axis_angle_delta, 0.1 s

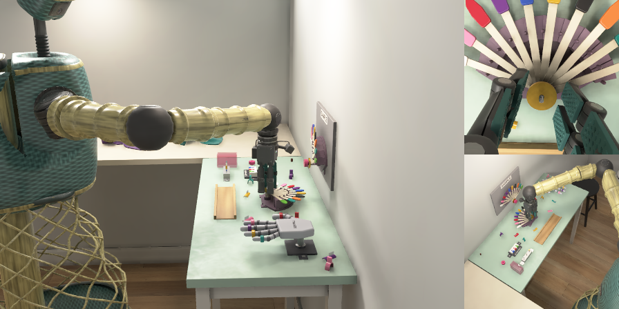R 675 -488 58, 0 0 -100, -59 -80 0, 41. Camera -7 -1924 677, 35 89 -31, 93 -37 -2

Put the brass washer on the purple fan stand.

position: 0.1 0.2 1.1; rotation: 0.13 0.02 0.99 0.5
